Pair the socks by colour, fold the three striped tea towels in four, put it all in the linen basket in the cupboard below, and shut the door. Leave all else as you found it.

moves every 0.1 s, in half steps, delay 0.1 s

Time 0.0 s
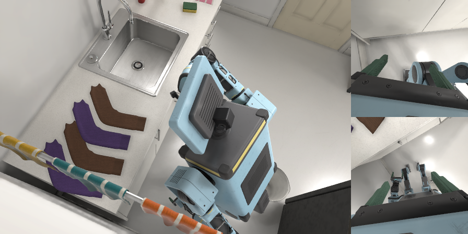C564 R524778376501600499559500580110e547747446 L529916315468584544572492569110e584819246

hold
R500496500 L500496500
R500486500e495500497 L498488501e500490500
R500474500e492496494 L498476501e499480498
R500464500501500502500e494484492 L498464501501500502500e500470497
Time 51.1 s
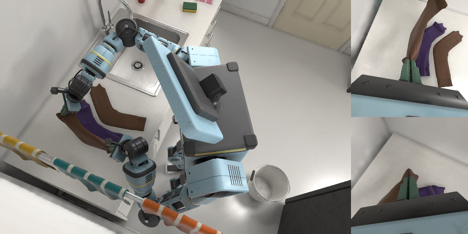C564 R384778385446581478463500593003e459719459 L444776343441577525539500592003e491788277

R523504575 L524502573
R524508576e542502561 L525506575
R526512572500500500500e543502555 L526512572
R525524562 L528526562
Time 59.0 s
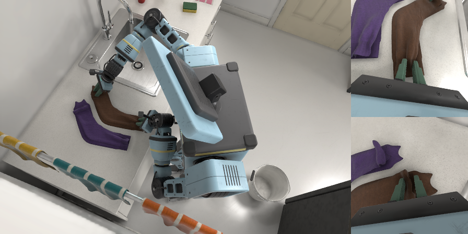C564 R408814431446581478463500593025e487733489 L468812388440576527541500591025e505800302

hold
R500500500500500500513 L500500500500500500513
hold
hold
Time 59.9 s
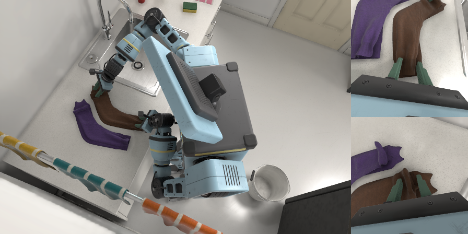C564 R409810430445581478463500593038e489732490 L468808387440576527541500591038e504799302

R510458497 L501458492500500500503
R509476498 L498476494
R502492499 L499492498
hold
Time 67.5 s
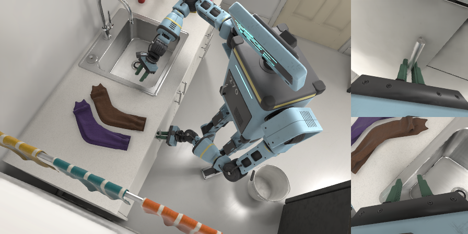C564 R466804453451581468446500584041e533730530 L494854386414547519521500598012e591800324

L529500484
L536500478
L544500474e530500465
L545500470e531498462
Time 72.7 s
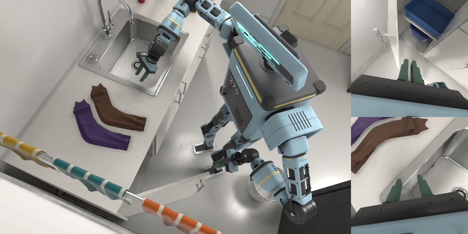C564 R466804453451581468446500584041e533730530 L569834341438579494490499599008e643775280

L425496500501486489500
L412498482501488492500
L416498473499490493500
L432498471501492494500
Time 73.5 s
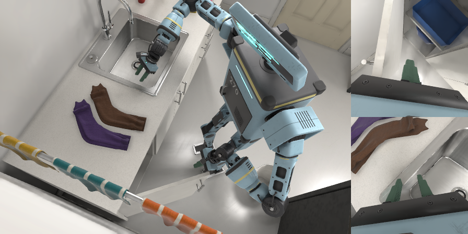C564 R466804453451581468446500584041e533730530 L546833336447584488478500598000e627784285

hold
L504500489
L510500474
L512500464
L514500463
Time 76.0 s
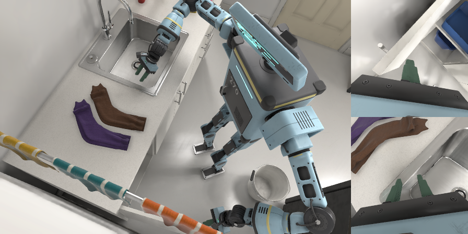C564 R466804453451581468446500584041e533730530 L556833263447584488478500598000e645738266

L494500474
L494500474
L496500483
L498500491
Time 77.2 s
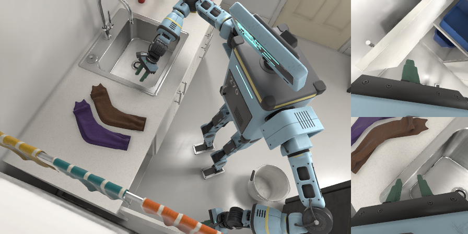C564 R466804453451581468446500584041e533730530 L552832268447584493488500599000e643742266

L471496591500524497500e480528501
L469498588500524497500e474536503
L464498589502524499510
L465502586500522497508
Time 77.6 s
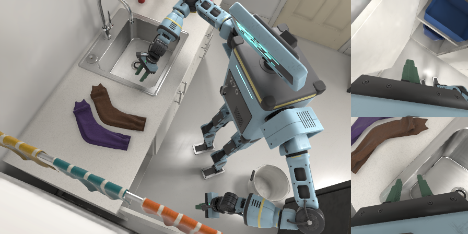C564 R466804453451581468446500584041e533730530 L545832288448586503505500600000e638750267

L461502581499520496516
L458508581499518496500
L454512579500518497519
L453516578499518496500
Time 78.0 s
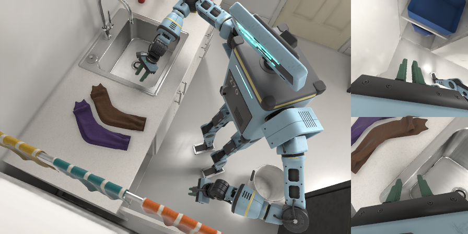C564 R466804453451581468446500584041e533730530 L536833307452587510520500598022e628763271

L452518574499518496504
L460516559500514497500
L472512539499508498500
L487504519499504498500
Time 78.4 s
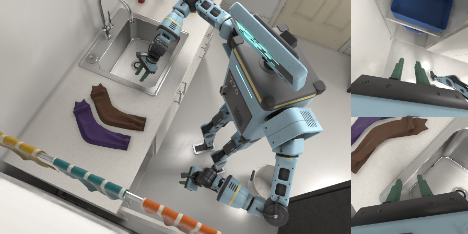C564 R466804453451581468446500584041e533730530 L527836321455588515532500595029e617773276

L497502505
hold
hold
R508500478502494499500 L494492499500508500500
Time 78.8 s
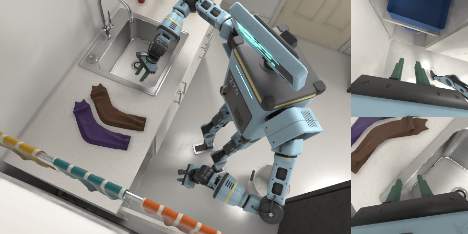C564 R466804453451581468446500584041e533730530 L526837322456589515533500594029e616773277

R517498455503488497500 L489482499497518500504
R525496430507482496500 L482474497496526498500
R531496415509478495503 L479470497496530495503
R533496408509476495500e450490445 L476466496495532497500
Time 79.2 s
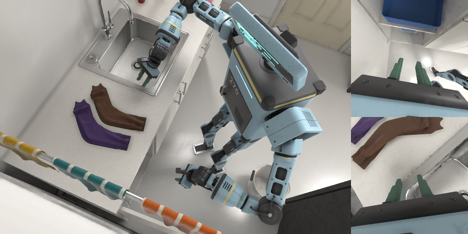C564 R471803439457584466436498576043e526730523 L522832322461590521549502587035e611770276

R533496408507476496500e450488440 L477466498495534497500e468474493
R535496407507476496500e454490434 L479466497495534497500
R535496407509476495500e456492430 L478464495496534498504
R534498410509476495500e456492425 L479466497496534495500
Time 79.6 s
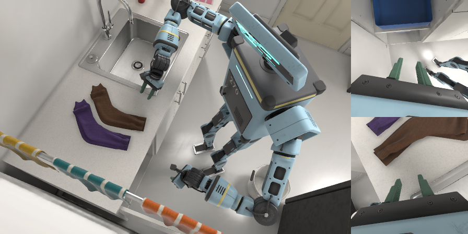C564 R478802419466587464423496563044e516728508 L517824321468591526570504571039e604765275

R534496410508476494503e460490424 L476468496496534495503
R534494410506476495500e465490420 L476464496495534497500
R533492408507476496503 L478464495493534498500
R534496410509476495500 L479466494495534497500
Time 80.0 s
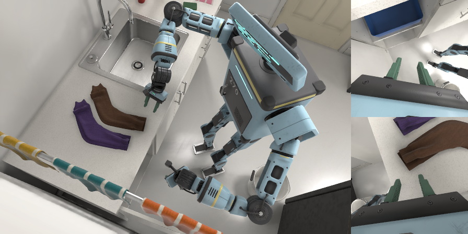C564 R485801399477590464412496548047e507726490 L512816320479593530586504551042e596762276

R534494410509476495500 L478466495495534497504
R534496410507476496500 L476466496495534497500
R533496411507476496503e492496408 L478466495495534497500
R536496411508476494500e498494406 L476464493495534497500
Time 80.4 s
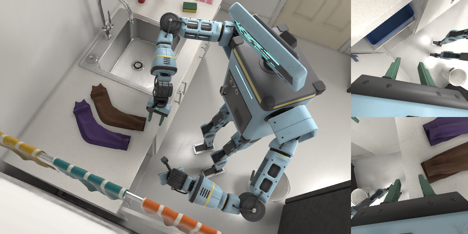C564 R493801379486593467405497531050e504725471 L507809319489595531596503527046e587758279

R534494410509476495500 L478466492495534497504
R534496412507476496500 L479468494495532497500
R532496414507478496500 L478468495495532497500
R525496433505482496500 L482472497496526498500
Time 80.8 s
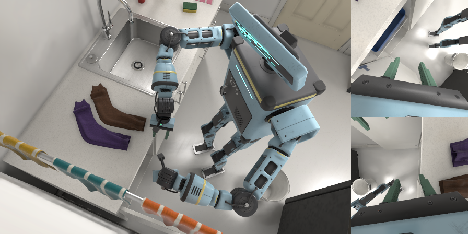C564 R500799360495596471401499513050e506727450 L502801318499596529600501501050e578753283

R519498453503488497500 L489482496497518500500
R508498478502494499500 L495492497
L498498501
L498500501500500500500
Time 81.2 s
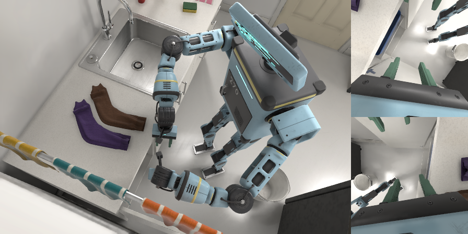C564 R502799353499596473400500507050e507728443 L501799318502596528600500493050e575751284

hold
R500500500
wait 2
R499498498
hold
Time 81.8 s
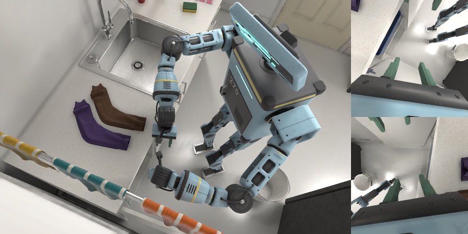C564 R502799353498596473400500507050e507728443 L501799318502596528600500493050e575751285

hold
hold
B503501497
B509503487
B519505473
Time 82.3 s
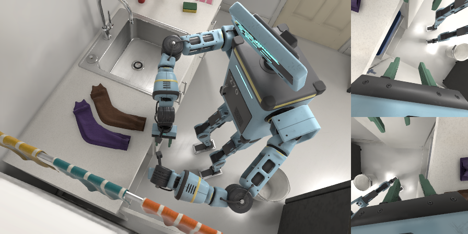C564 R500798354498596472400500508050e507728444 L499799318502596528600501492050e572751284

L496502498 B529508459
B538510448
B545512439
B550512432
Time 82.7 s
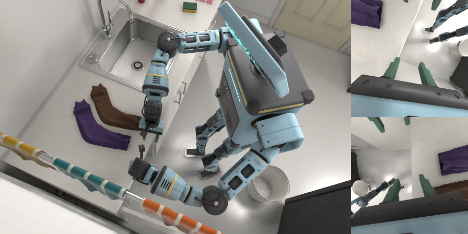C564 R479799362494596473403500523050e499728450 L473799327506596527597500477050e540751282

B552512428
B553513427
B551513429
B547511434
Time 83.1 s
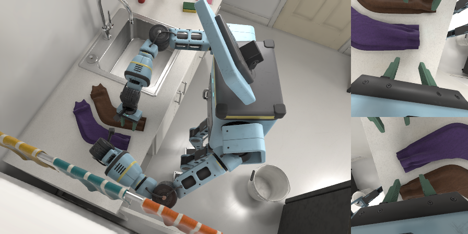C564 R452799380488596475410500544050e491728461 L437799348512596525590500456050e493751289

B542510442
B535509451
B526507463
B516504477
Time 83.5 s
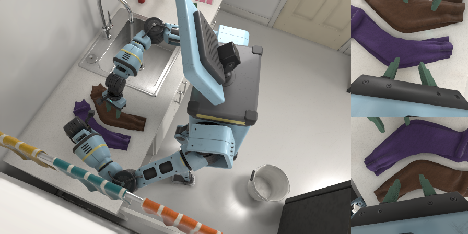C564 R435799396485596477418501557050e487728470 L416799366516596523582500443050e463751300

hold
hold
hold
hold
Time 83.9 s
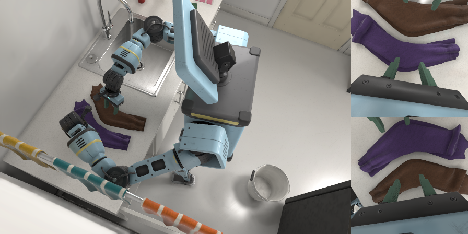C564 R435798398484596477419500559050e486728471 L415798368516596523581500441050e460751301

hold
hold
hold
hold
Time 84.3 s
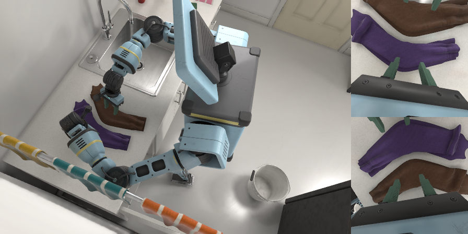C564 R434799398484596478419500559050e486728471 L415799368516596523581500442050e460751301

hold
hold
R489522496 L496522511
R479542494 L492542522
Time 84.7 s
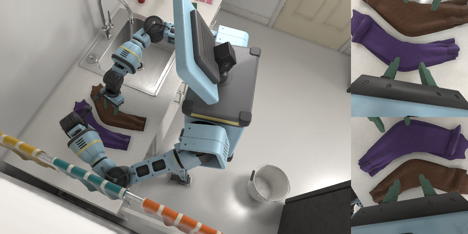C564 R433800397484596478419500558050e486729470 L414800369516596523581501442050e460752302

R477552491500502500500 L492552528499502498500
R477544491 L490546526
R486538496 L494538515
R496534498 L498532504
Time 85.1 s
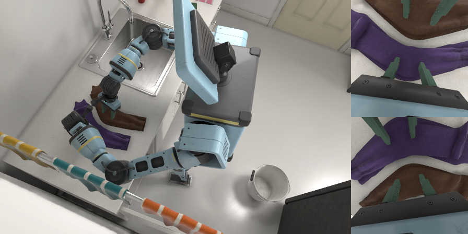C564 R429811396484596478419500559050e485736465 L413810374517596522581499441050e459756308

R500530500 L500528500
R500528500 L502526499
R500516500 L500516500
hold
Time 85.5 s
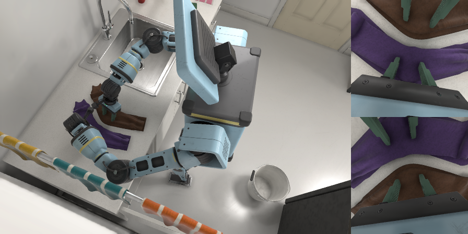C564 R429815396483596478419500559050e486739464 L413814374516596522581500441050e460758309

hold
hold
L502514499500500500500
hold
R498506501500500500493 L500514500500500500492
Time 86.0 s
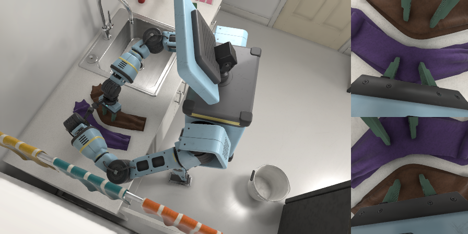C564 R429815396483596478419500559050e486739464 L413814374516596522581500441050e460758309

hold
hold
R500506500502500499500
R500506500502500499492 L499512498500500500492
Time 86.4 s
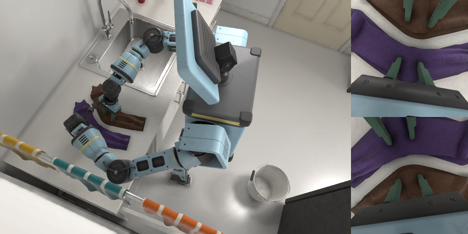C564 R429815396483596477419500559044e486739464 L413814374516596522581500441043e460758309

hold
hold
hold
R498506501500500500492 L500512497500500500492
hold
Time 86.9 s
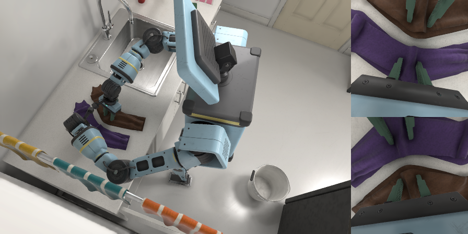C564 R429815396483596478419500559030e486739464 L413814374516596523580501441030e460758309

hold
hold
R498506501502500499492 L500512497499500498492
hold
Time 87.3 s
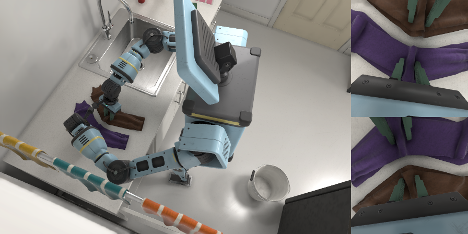C564 R429815396483596478419500559022e486739464 L413814374516596523580500441021e460758309

hold
hold
R500506500500500500492 L499512498500500500492
hold
hold
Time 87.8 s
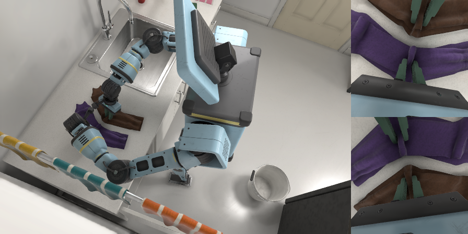C564 R429815396483596478419500559014e486739464 L413814374516596523580501440014e460758309

hold
R500508500502500499493 L502512499499500498494
hold
hold
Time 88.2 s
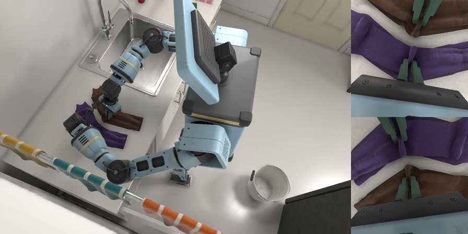C564 R429815396483596478419500559008e485739464 L413814374516596523580500440009e460758309

hold
L500512497500498500495
L500512497500498500495
L500512497499500498500
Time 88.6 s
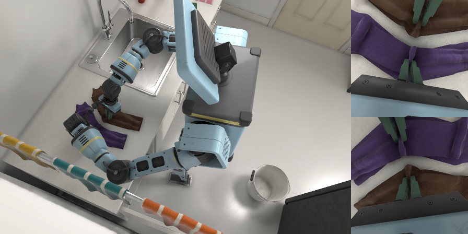C564 R429815396483596478419500559008e485739464 L413814374516596523581501441007e460758309

hold
hold
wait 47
R501496502e500490503 L502502499
R500486503e499484506 L502490499
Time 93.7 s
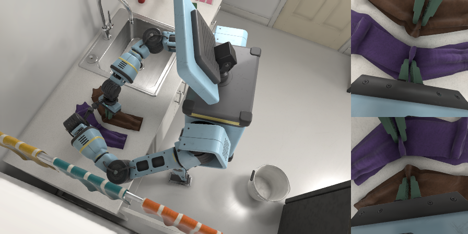C564 R429815396483596478419500559008e485739464 L413814374516596523580501441007e460758309

R498472501e499480508 L500474500
R501460502e501476507 L498460501
R503456503e502474509 L500456500
R500458503e502476509 L501458502
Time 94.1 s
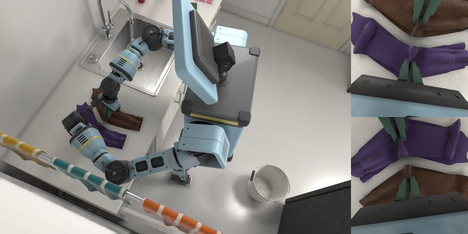C564 R429808396483596478419499559008e485733466 L412807374516596523581500441007e459754308

R501464502499500498500e501480507 L501464502
R500462503 L498462501
R500468503 L500468500
R501482502 L501482502
